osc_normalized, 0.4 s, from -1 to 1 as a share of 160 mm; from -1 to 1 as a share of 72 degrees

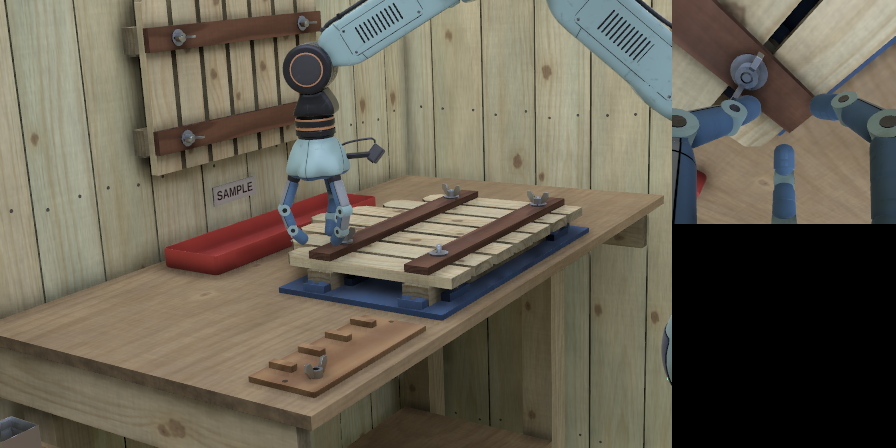R 522 164 90, -1 0 -100, -12 99 0, 44, tips 0 -28 146, 26 15 146, -27 16 147. Base. Camera -210 1445 467, 47 -85 -24, -88 -47 -6

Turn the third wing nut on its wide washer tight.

[-0.150, -0.148, -0.003, 0.000, 0.000, 0.000, 0.36, 0.000, -0.005, 0.004, 0.000, 0.000, 0.000, 0.000, 0.000, 0.000, 0.000, 0.000, 0.000]
